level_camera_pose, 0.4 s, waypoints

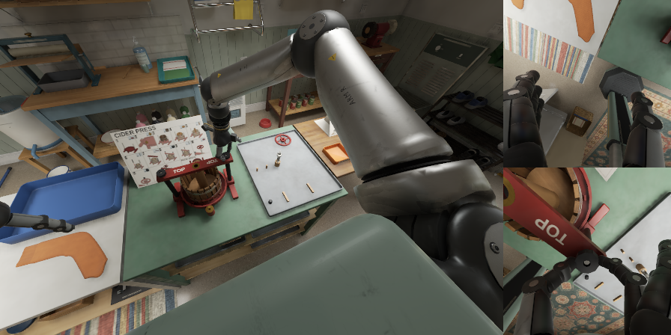R -105 548 493, -1 100 0, 39 0 92, 27, tips 0 -23 145, 23 97 134, 0 21 146, -23 97 134. L -476 376 80, -16 98 -13, 77 21 60, 126, tips 0 76 145, 23 -74 147, 0 -74 147, -23 -74 147. Base. Head -24 52. Camera 1594, 1 79 61, 100 -1 0
R474637373499600500539500592027t500500500i500500500m500500500r500500500 L381594270484598487577521560126t500500500i500500500m500500500r500500500 B500500500 E500500

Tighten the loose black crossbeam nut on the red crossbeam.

R474637373500600501578500562011t500532484i500490507m500455472r500491506 L381594270484598486577521560126
